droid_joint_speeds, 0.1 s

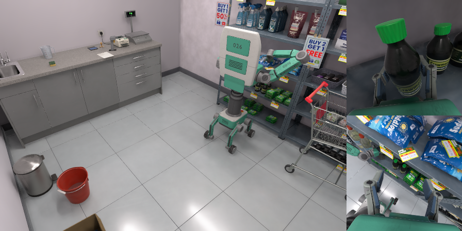R joints 153 43 71 142 91 60 84, 363 -131 992, 67 26 -69, 35 -94 -1, 88. L joints 83 32 44 91 -34 55 142, 658 218 590, 94 -27 -21, -28 -96 0, 59. Torso joints 104. Base. Camera -2103 -1137 1955, 56 60 -57, 73 -69 0

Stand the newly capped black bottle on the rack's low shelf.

[0.03, 0.03, -0.01, 0.01, -0.03, 0.02, -0.08, 0.24, -0.24, -0.43, 0.16, -0.97, 0.34, -0.24, 0.08, 0.56, 0.001, 0.000, 0.000, 0.00]
